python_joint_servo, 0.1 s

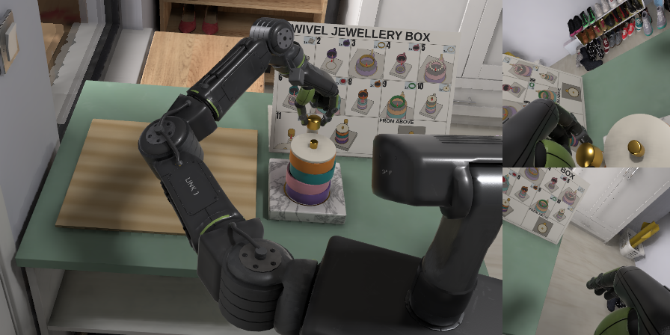R joints 125 45 -78 120 -86 100 -105, 381 -142 321, 0 0 -100, 100 0 0, 96, tips 15 -12 123, 21 106 124, 4 106 125, -13 107 122, -28 104 102. L joints 86 47 -64 73 100 -80 -32, 574 251 174, 0 0 -100, -53 85 0, 9, tips 9 -31 123, 17 -65 125, 7 -45 63, -10 -43 56, -22 -41 51. Torso joints 319. Base. Camera -504 105 951, 74 19 -65, 30 -95 7
right.servo_j([2.188, 0.789, -1.361, 2.090, -1.494, 1.745, -1.836])
right.gripper.move(0.096)
right.move_thumb(0.015, -0.012, 0.123)
right.move_index(0.021, 0.106, 0.124)
right.move_middle(0.004, 0.106, 0.125)
right.move_ring(-0.013, 0.107, 0.122)
right.move_little(-0.028, 0.104, 0.102)
left.servo_j([1.494, 0.818, -1.112, 1.272, 1.748, -1.392, -0.564])
left.gripper.move(0.009)
left.move_thumb(0.009, -0.031, 0.123)
left.move_index(0.017, -0.065, 0.125)
left.move_middle(0.007, -0.045, 0.063)
left.move_ring(-0.010, -0.043, 0.056)
left.move_little(-0.022, -0.041, 0.051)
torso.move(0.319)
base.move(0.000, 0.000, 0.000)

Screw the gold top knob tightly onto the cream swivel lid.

left.servo_j([1.496, 0.814, -1.113, 1.265, 1.749, -1.397, -0.573])
left.gripper.move(0.011)
left.move_thumb(0.010, -0.029, 0.123)
left.move_index(0.017, -0.067, 0.124)
left.move_little(-0.021, -0.041, 0.051)
